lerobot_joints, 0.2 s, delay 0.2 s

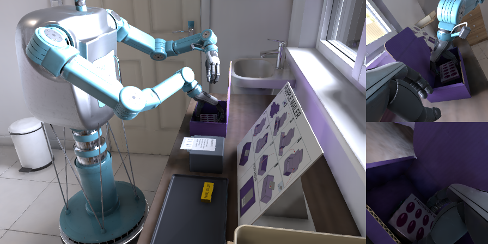R joints 57 -1 -66 75 12 -77 58, 556 56 29, 0 0 -100, 99 12 0, 71, tips 15 2 124, 21 88 125, 4 88 125. L joints 49 41 -22 81 89 -82 -44, 543 257 136, -7 -23 -97, -48 86 -17, 30, tips 15 -24 125, 21 -69 126, 4 -70 126. Torso joints 264. Base. Camera 657 -1038 586, -17 87 -46, 98 18 -4
{"right_j1.pos": 57.4, "right_j2.pos": -0.7, "right_j3.pos": -65.8, "right_j4.pos": 74.9, "right_j5.pos": 12.0, "right_j6.pos": -76.5, "right_j7.pos": 57.5, "right_grip.pos": 74, "right_thumb_x.pos": 14.8, "right_thumb_y.pos": 2.0, "right_thumb_z.pos": 124.3, "right_index_x.pos": 21.1, "right_index_y.pos": 87.9, "right_index_z.pos": 125.3, "right_middle_x.pos": 4.1, "right_middle_y.pos": 88.2, "right_middle_z.pos": 125.2, "left_j1.pos": 49.2, "left_j2.pos": 40.7, "left_j3.pos": -22.1, "left_j4.pos": 80.7, "left_j5.pos": 88.7, "left_j6.pos": -82.0, "left_j7.pos": -44.1, "left_grip.pos": 31, "left_thumb_x.pos": 14.8, "left_thumb_y.pos": -24.3, "left_thumb_z.pos": 124.6, "left_index_x.pos": 21.1, "left_index_y.pos": -68.8, "left_index_z.pos": 125.5, "left_middle_x.pos": 4.3, "left_middle_y.pos": -69.7, "left_middle_z.pos": 125.7, "t1.pos": 264.3, "forward.pos": 0.0, "left.pos": 0.0, "turn_left.pos": 0.0}

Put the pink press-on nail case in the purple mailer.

{"right_j1.pos": 57.4, "right_j2.pos": -0.6, "right_j3.pos": -65.8, "right_j4.pos": 75.0, "right_j5.pos": 11.9, "right_j6.pos": -76.6, "right_j7.pos": 57.5, "right_grip.pos": 87, "right_thumb_x.pos": 14.8, "right_thumb_y.pos": -4.6, "right_thumb_z.pos": 124.2, "right_index_x.pos": 21.1, "right_index_y.pos": 96.8, "right_index_z.pos": 125.3, "right_middle_x.pos": 4.1, "right_middle_y.pos": 97.0, "right_middle_z.pos": 125.2, "left_j1.pos": 49.1, "left_j2.pos": 40.7, "left_j3.pos": -22.1, "left_j4.pos": 80.7, "left_j5.pos": 88.7, "left_j6.pos": -82.0, "left_j7.pos": -44.1, "left_grip.pos": 31, "left_thumb_x.pos": 15.0, "left_thumb_y.pos": -24.8, "left_thumb_z.pos": 124.6, "left_index_x.pos": 21.1, "left_index_y.pos": -68.2, "left_index_z.pos": 125.1, "left_middle_x.pos": 4.4, "left_middle_y.pos": -69.8, "left_middle_z.pos": 125.6, "t1.pos": 264.3, "forward.pos": 0.0, "left.pos": 0.1, "turn_left.pos": 0.0}
